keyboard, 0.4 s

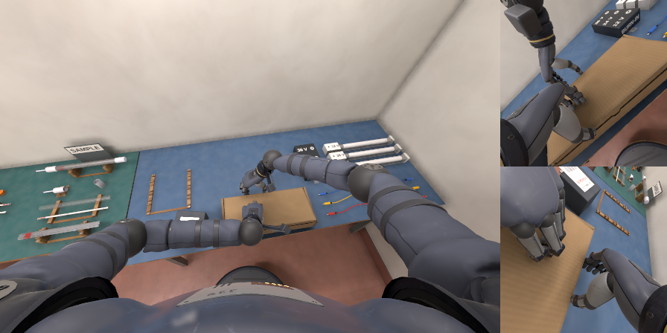R 25 747 377, 23 97 -2, -97 23 -2, 60, tips 15 9 125, 21 84 125, 4 84 125, -13 85 122, -27 87 109. L 32 722 237, 6 100 -4, -5 -3 -100, 58, tips 15 -11 124, 20 -82 125, 3 -86 124, -13 -77 121, -27 -79 110. Base. Head 0 56. Camera 1593, 0 82 57, 100 0 0

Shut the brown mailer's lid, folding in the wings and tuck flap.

R> x2 L> d1 r5 s3 i3 x13 index 0 -1 0
